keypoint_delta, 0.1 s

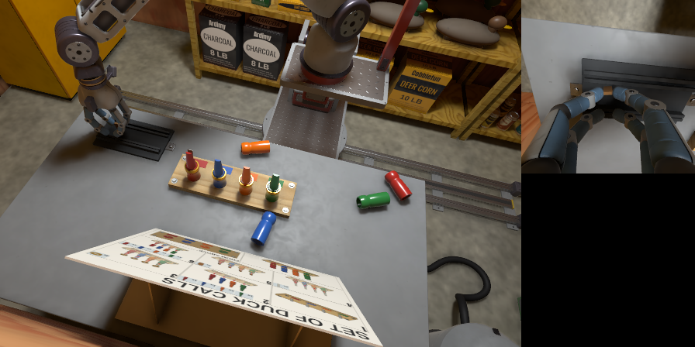R -356 685 561, -2 100 -6, 99 1 -13, 11, tips 18 -13 147, 18 14 147, -18 14 146, -18 -14 146. Camera 1583, 5 85 53, 100 -6 0

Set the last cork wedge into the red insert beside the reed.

R500499500504500499496500501t500501500i500498499m500499500r500501500
